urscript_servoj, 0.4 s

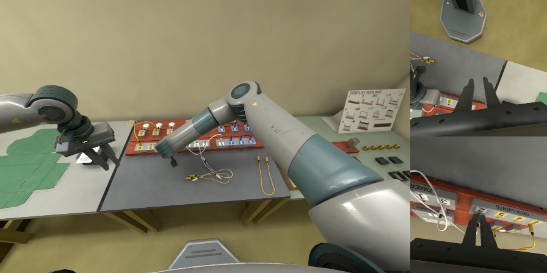R joints 89 -7 -124 91 -144 67 -65, 669 153 81, 72 13 -69, -17 99 0, 10. L joints 102 66 -99 134 -85 88 -88, 434 321 242, 1 0 -100, -42 91 0, 26. Torso joints 756. Base. Camera 134 -4 681, 69 -5 -73, -8 -100 0
servoj([1.5542, -0.1154, -2.1562, 1.5953, -2.5213, 1.1724, -1.1262]) # right
rq_move(235) # right
servoj([1.7830, 1.1510, -1.7213, 2.3396, -1.4866, 1.5409, -1.5275]) # left
rq_move(204) # left
set_torso([0.756])
set_base([0.000, 0.000, 0.0000])

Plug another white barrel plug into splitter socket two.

servoj([1.5267, -0.1250, -2.1694, 1.5619, -2.5249, 1.1560, -1.1331]) # right
rq_move(255) # right
servoj([1.7812, 1.1495, -1.7222, 2.3308, -1.4861, 1.5403, -1.5349]) # left
set_base([0.000, 0.000, 0.0002])
